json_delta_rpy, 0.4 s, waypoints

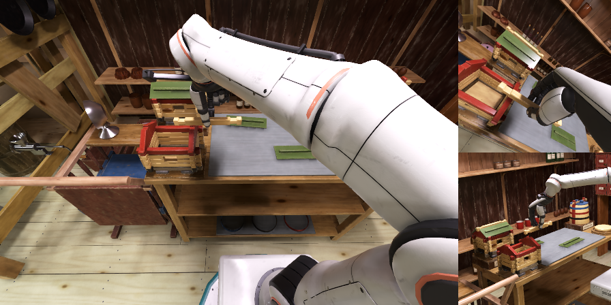R 522 224 248, 0 -1 -100, 100 0 0, 13, tips 21 50 176, 34 83 178, 9 83 178, -14 61 80, -31 59 72. Base. Camera 19 156 634, 67 -1 -74, -1 -100 0

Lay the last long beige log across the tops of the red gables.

{"arm": {"position": {"x": 14.9, "y": 96.9, "z": -6.8}, "rotation": {"roll": 0.6, "pitch": -0.1, "yaw": 0.2}, "grip": 0.00, "thumb": {"thumb_x": 1.9, "thumb_y": 18.6, "thumb_z": -5.7}, "index": {"index_x": -1.7, "index_y": -9.7, "index_z": -3.1}, "middle": {"middle_x": 0.0, "middle_y": -9.5, "middle_z": -3.9}, "ring": {"ring_x": -0.2, "ring_y": 0.4, "ring_z": -0.3}, "little": {"little_x": 0.7, "little_y": -0.4, "little_z": 0.4}}, "base": {"forward": -0.1, "left": 0.2, "turn_left": 0.0}}
